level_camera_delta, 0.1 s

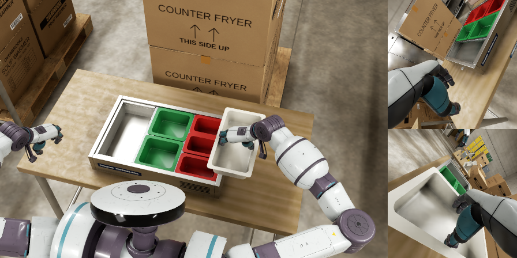R 159 1495 1096, 10 95 31, -95 0 31, 91, tips 15 9 156, 32 124 153, 6 116 158. L -608 1454 1072, -23 95 20, -65 0 -76, 54, tips 21 -21 153, 30 -95 154, 6 -95 154. Base. Camera 1678, -1 78 62, 100 2 0

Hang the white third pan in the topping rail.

R445499516501500500528t500465492i500514495m500515498 L500499500500500500501t500500500i500500500m500500500 B500500500
